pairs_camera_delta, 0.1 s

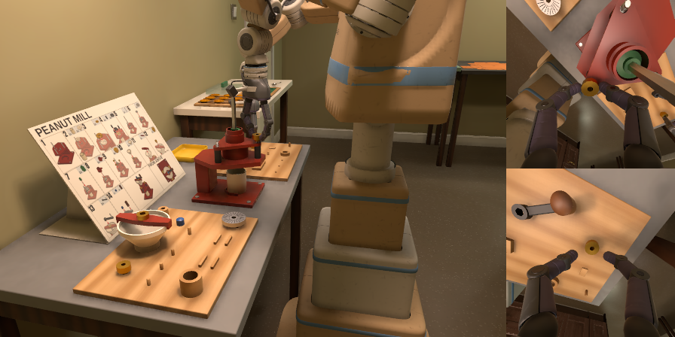R -1 -126 1435, 1 93 37, -12 -36 92, 39, tips 0 -28 146, 0 28 147. L 10 -92 1022, 2 93 37, -63 -27 72, 25, tips 0 20 146, 0 -21 147. Base. Camera 478, -2 -93 -37

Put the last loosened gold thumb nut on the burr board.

R: position x=+0 y=+0 z=+0 grip=+1 thumb thumb_x=+0 thumb_y=+0 thumb_z=+0 index index_x=+0 index_y=+1 index_z=+0 | L: position x=+0 y=+0 z=+0 rotation rx=+0.2 ry=-11.1 rz=-4.6 grip=-4 thumb thumb_x=+0 thumb_y=-1 thumb_z=-1 index index_x=+0 index_y=+3 index_z=-1 | base forward=+0 left=+0 turn_left=+0.0
